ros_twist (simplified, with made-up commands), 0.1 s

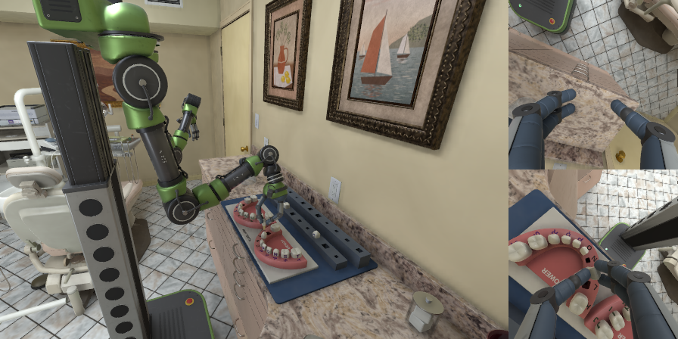R 435 -244 131, -38 -12 -92, -73 65 22, 6, tips 0 -12 144, 12 10 147, -12 13 146. L 303 555 268, 5 9 -99, -31 95 7, 50, tips 0 34 146, 12 -33 146, -12 -33 146. Base. Camera 108 -921 634, 35 86 -37, 93 -38 1

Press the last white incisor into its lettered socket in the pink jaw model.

right_twist: {linear: {x: -0.011, y: -0.012, z: -0.008}, angular: {x: -0.11, y: 0.11, z: 0.08}}
right_gripper: {position: 0.000}
right_thumb: {thumb_x: 0.000, thumb_y: 0.000, thumb_z: 0.000}
right_index: {index_x: 0.000, index_y: 0.000, index_z: 0.000}
right_middle: {middle_x: 0.000, middle_y: 0.000, middle_z: 0.000}
left_twist: {linear: {x: 0.000, y: 0.000, z: 0.000}, angular: {x: 0.00, y: 0.00, z: 0.00}}
left_gripper: {position: 0.050}
left_thumb: {thumb_x: 0.000, thumb_y: 0.000, thumb_z: 0.000}
left_index: {index_x: 0.000, index_y: 0.000, index_z: 0.000}
left_middle: {middle_x: 0.000, middle_y: 0.000, middle_z: 0.000}
cmd_vel: {linear: {x: 0.000, y: 0.000}, angular: {z: 0.00}}
